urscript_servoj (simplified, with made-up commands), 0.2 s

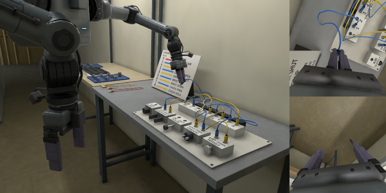R joints -34 97 8 136 -66 -14 136, 260 -383 157, 0 0 -100, 0 100 0, 94. L joints 91 79 -112 95 -50 4 -107, 478 483 157, 29 -18 -94, -54 -84 0, 11. Torso joints 574. Base. Camera 549 -805 456, -21 93 -30, 97 23 1
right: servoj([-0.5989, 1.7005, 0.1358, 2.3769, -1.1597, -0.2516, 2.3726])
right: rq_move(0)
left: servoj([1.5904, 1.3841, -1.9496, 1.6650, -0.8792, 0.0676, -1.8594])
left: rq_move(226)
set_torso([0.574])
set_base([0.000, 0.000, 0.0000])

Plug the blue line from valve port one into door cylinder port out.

left: servoj([1.5476, 1.4360, -1.9239, 1.7718, -0.7060, 0.0597, -1.8301])
left: rq_move(255)
set_base([0.000, 0.000, -0.0005])
